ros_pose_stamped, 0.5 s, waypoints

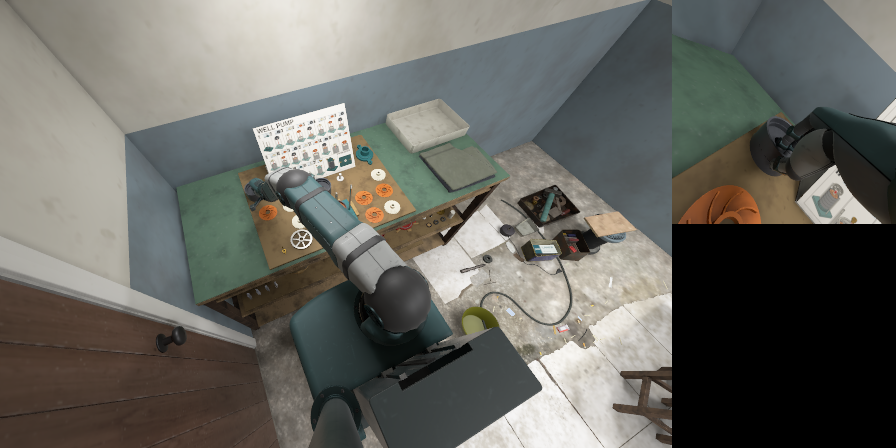R 781 176 56, 23 5 -97, 95 21 24, 3, tips 15 36 125, 23 53 126, 4 55 125. Base. Head -24 60. Camera 1 145 983, 46 -21 -86, -41 -91 0
pose: {position: {x: 0.7806, y: 0.1762, z: 0.0564}, orientation: {x: 0.621, y: 0.774, z: 0.095, w: 0.075}}
gripper: {position: 0.0027}
thumb: {thumb_x: 0.0150, thumb_y: 0.0364, thumb_z: 0.1245}
index: {index_x: 0.0233, index_y: 0.0531, index_z: 0.1257}
middle: {middle_x: 0.0040, middle_y: 0.0550, middle_z: 0.1250}
base: {forward: 0.0000, left: 0.0000, turn_left: 0.000}
head: {pan: -0.425, tilt: 1.042}

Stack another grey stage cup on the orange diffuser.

pose: {position: {x: 0.7348, y: 0.1255, z: 0.1246}, orientation: {x: 0.641, y: 0.758, z: 0.094, w: 0.080}}
gripper: {position: 0.0000}
thumb: {thumb_x: 0.0171, thumb_y: 0.0578, thumb_z: 0.1164}
index: {index_x: 0.0201, index_y: 0.0397, index_z: 0.1198}
middle: {middle_x: 0.0042, middle_y: 0.0486, middle_z: 0.1221}
base: {forward: 0.0001, left: 0.0000, turn_left: 0.000}
